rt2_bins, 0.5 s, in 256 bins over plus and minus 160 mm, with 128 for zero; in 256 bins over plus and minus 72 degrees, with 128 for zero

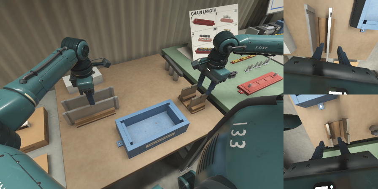R 363 -258 138, 0 0 -100, 100 -7 0, 44. L 542 184 142, 0 1 -100, -98 21 0, 44. Base. Camera 107 212 572, 59 -36 -72, -50 -87 2

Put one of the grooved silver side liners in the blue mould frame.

0 128 128 128 128 128 128 153 136 134 89 128 128 140 195 128 128 128
